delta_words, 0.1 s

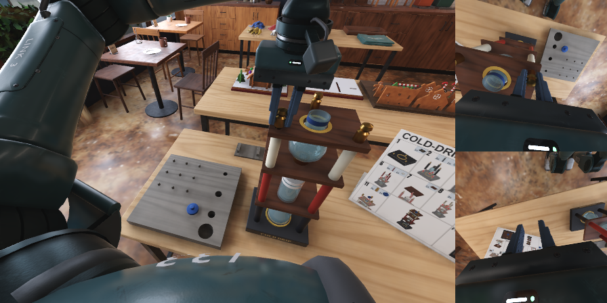R 455 258 22, -1 100 0, -97 -1 26, 30. L 99 197 288, 0 100 1, -96 0 27, 18. Base. Head 27 45. Camera 1360, 0 70 71, 100 0 0

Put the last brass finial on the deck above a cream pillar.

L down 10 close 4 B500500500
